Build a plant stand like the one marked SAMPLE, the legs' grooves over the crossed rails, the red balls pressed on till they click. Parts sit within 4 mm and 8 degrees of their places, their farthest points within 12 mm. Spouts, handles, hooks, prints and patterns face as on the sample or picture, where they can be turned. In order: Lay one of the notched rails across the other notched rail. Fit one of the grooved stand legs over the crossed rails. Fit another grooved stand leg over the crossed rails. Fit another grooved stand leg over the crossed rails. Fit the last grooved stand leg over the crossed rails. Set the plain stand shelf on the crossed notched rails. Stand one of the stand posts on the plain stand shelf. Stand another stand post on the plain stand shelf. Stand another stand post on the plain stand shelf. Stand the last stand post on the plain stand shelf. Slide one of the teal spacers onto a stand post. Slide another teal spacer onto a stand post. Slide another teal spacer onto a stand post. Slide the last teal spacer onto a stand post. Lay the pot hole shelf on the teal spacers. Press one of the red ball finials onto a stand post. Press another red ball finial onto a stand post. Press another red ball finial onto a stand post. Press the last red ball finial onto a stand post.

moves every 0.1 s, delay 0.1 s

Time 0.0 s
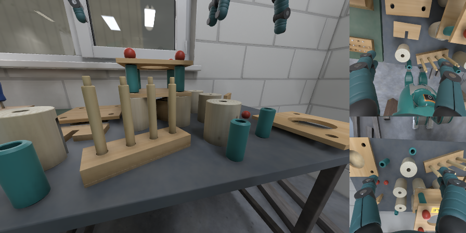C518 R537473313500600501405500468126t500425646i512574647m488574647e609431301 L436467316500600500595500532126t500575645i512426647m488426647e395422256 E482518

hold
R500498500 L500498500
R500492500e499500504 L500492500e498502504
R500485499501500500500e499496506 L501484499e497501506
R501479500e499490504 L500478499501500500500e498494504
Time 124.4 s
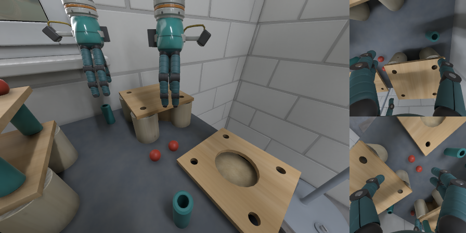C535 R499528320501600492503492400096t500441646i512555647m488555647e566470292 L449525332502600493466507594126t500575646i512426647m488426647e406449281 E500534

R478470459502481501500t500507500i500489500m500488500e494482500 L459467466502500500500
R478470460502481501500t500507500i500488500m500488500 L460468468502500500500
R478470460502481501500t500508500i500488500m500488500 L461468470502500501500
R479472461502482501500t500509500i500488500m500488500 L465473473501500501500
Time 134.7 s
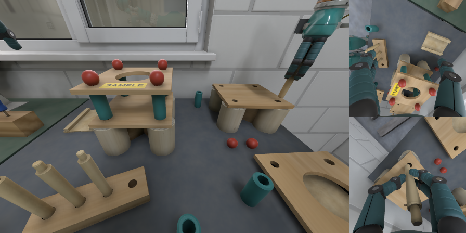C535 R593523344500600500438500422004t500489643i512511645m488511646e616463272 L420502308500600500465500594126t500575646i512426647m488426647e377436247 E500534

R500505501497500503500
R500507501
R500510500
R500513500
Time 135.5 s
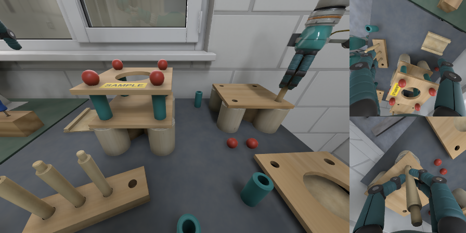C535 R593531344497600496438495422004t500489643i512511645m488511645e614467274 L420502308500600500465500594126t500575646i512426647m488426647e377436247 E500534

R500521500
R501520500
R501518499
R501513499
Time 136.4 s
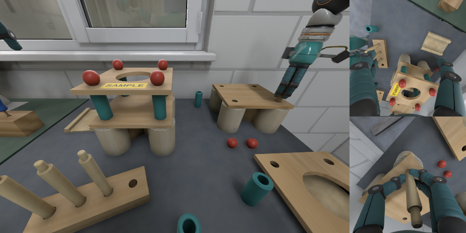C535 R593539345497600496438495421004t500490643i512510645m488511645e613471275 L420502308500600500465500594126t500575646i512426647m488426647e378436247 E500534

R500505499
R500502499t500515493i500487495m500486494
R500501500t500505498i500495498m500495498
R501500500t500499500i500501500m500501500
Rt500498500i500502500m500502500
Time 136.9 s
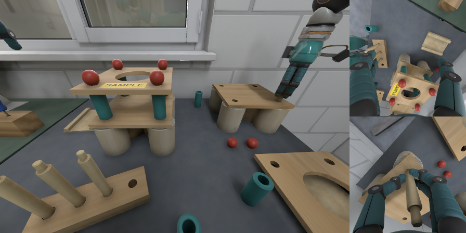C535 R593538344497600496438495421006t500489644i512511646m488511646e613471274 L420502308500600500465500594126t500575646i512426647m488426647e377436247 E500534

Rt500497500i500503500m500503500
Rt500496500i500504500m500503500
R500499500t500489501i500511500m500510500
R500494500t500491501i500512500m500511500
R500486500i500508501
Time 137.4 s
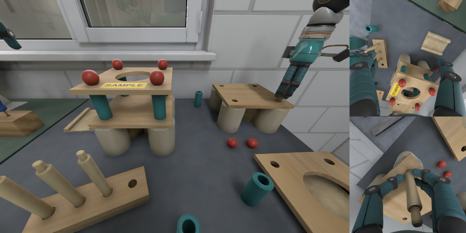C535 R593538344497600496438495422022t500480644i512519646m488519646e613471274 L420501308500600500465500594126t500575646i512426647m488426647e377436247 E500534

R500474500t500497501i500503501m500503501
R500464500t500498501e502480500
R499456500e501476500
R500454499m500499500
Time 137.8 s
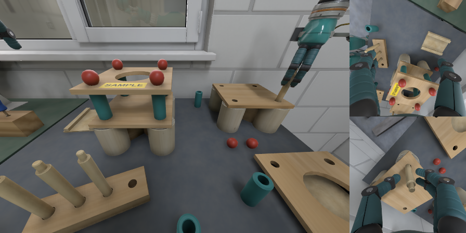C535 R593525344497600496438495422032t500476645i512524647m488525647e614465274 L420501308500600500465500594126t500575646i512426647m488426647e377436247 E500534

R499459500
R497470499500499500500
R489485494500496500500
R480495489501492500500
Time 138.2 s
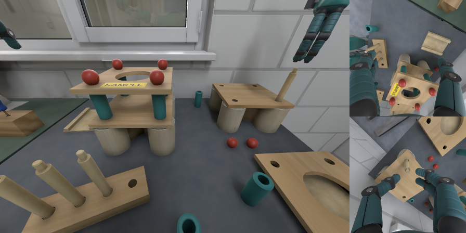C535 R592509344497600496439495421032t500475645i512524647m488524647e614457274 L420501308500600500465500594126t500575646i512426647m488426647e377436247 E500534

R468501484501488500500
R458503479500485500500
R451504475500483500500e499499500
R446504473501481501500
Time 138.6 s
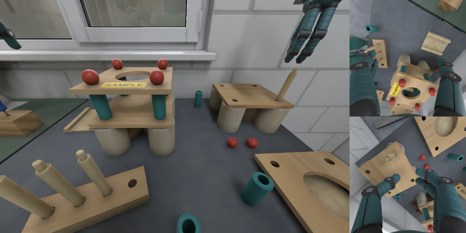C535 R577510336498600497455496411032t500475645i512524647m488524647e615457272 L420501308500600500465500594126t500575646i512426647m488426647e377436247 E500534

R446503472501481501500
R446505472500481500500
R445504473500480500500
R445503473500480501500e480501515
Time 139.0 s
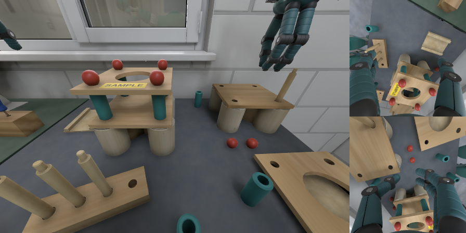C535 R554511324499600498483498402032t500475645i512524647m488524647e612458275 L420502308500600500465500594126t500575646i512426647m488426647e377436247 E500534

R444503472501480501500
R445503472501481500500
R446504472500481500500
R445504472500480500500
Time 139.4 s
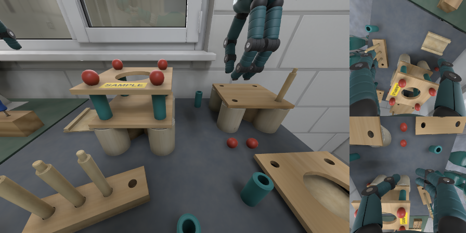C535 R530512311499600499513499401032t500475645i512524647m488524647e602459282 L420501308500600500465500594126t500575646i512426647m488426647e377436247 E500534

R446504473501481501500
R445503472501481501500e456500515
R445503472500480500500
R445503472500480500500
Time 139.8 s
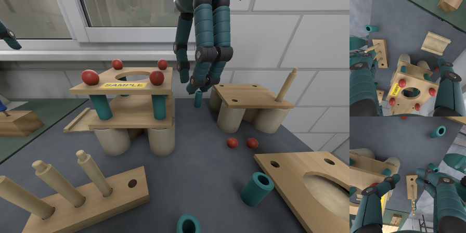C535 R506514299499600500541500409032t500475645i512524647m488524647e584460289 L420501308500600500465500594126t500575646i512426647m488426647e377436247 E500534

R445503472500480500500
R446503473501481500500
R447504473501481500500
R451506475500483500500
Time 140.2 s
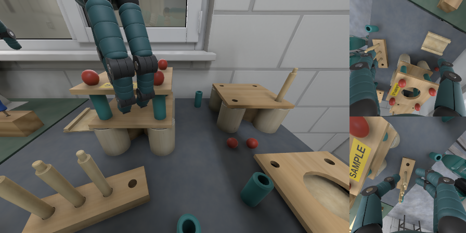C535 R483515286500600500566500425032t500475645i512524647m488524647e561461292 L420501308500600500465500594126t500575646i512426647m488426647e377436247 E500534

R462512481500487500500
R473520487500490501500
R486521493
R495517497500498501500
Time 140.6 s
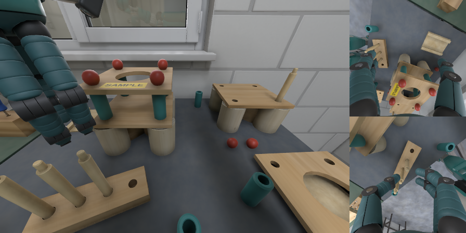C535 R468522278501600500579500438032t500475645i512524647m488524647e543464290 L420502308500600500465500594126t500575646i512426647m488426647e377436247 E500534

R500509499
hold
R500500500
hold
hold
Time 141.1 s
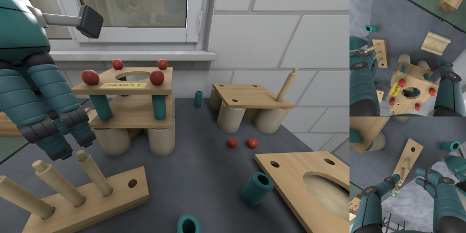C535 R467525278500600500579500439032t500475645i512524647m488524647e542467289 L420501308500600500465500594126t500575646i512426647m488426647e377436247 E500534

hold
R499505500
R498512500e497502499
R497521500
R498528501
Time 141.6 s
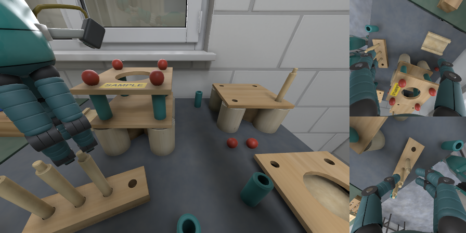C535 R467529278500600500579500439032t500475645i512524647m488524647e541467289 L420502308500600500465500594126t500575646i512426647m488426647e377436247 E500534

R500537500
R501541500t500504500i500496500m500495500
R501539500t500512500i500488500m500488500
R500533500t500512500i500488500m500488500
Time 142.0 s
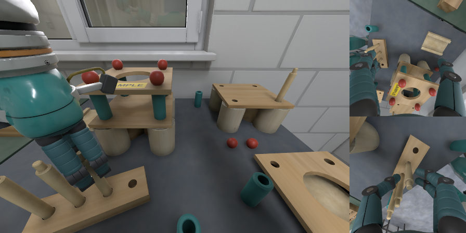C535 R467544278500600500579500439028t500477646i512522647m488522647e541475288 L420502308500600500465500594126t500575646i512426647m488426647e377436247 E500534

R500524500t500505499i500496499m500496499
R500516500t500516493i500487495m500487495
R500508500t500503499i500497499m500497499
Rt500510496i500491497m500491497
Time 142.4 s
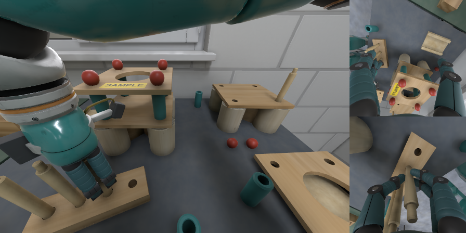C535 R467554278500600500579500439006t500489644i512513645m488512645e540482287 L420502308500600500465500594126t500575646i512426647m488426647e377436247 E500534

Rt500519491i500484494m500484494
Rt500526485i500479490m500479490
Rt500525486i500481491m500481491
R501500500t500522487i500482492m500483492
